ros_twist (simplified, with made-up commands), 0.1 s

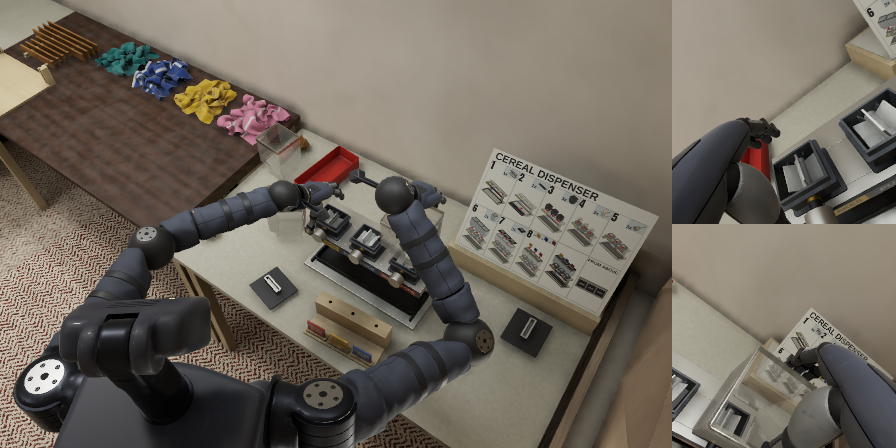R 576 -356 403, 5 -3 -100, 87 -49 6, 96, tips 15 -11 123, 21 100 125, 4 100 125, -12 101 122, -28 106 101. L 693 -130 246, 10 -6 -99, -87 49 -12, 96, tips 15 20 119, 21 -113 120, 4 -114 121, -13 -115 118, -28 -110 98. Base. Camera -195 -320 1337, 61 11 -78, 12 -99 -5

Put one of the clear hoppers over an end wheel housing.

right_twist: {linear: {x: 0.000, y: 0.002, z: -0.050}, angular: {x: 0.00, y: 0.00, z: 0.00}}
right_gripper: {position: 0.082}
right_thumb: {thumb_x: 0.000, thumb_y: 0.000, thumb_z: 0.000}
right_index: {index_x: 0.000, index_y: 0.000, index_z: 0.000}
right_middle: {middle_x: 0.000, middle_y: 0.000, middle_z: 0.000}
right_ring: {ring_x: 0.000, ring_y: 0.000, ring_z: 0.000}
right_little: {little_x: 0.000, little_y: 0.000, little_z: 0.000}
left_twist: {linear: {x: 0.000, y: 0.000, z: 0.000}, angular: {x: 0.00, y: 0.00, z: 0.00}}
left_gripper: {position: 0.096}
left_thumb: {thumb_x: 0.000, thumb_y: 0.000, thumb_z: 0.000}
left_index: {index_x: 0.000, index_y: 0.000, index_z: 0.000}
left_middle: {middle_x: 0.000, middle_y: 0.000, middle_z: 0.000}
left_ring: {ring_x: 0.000, ring_y: 0.000, ring_z: 0.000}
left_little: {little_x: 0.000, little_y: 0.000, little_z: 0.000}
cmd_vel: {linear: {x: 0.000, y: 0.000}, angular: {z: 0.00}}
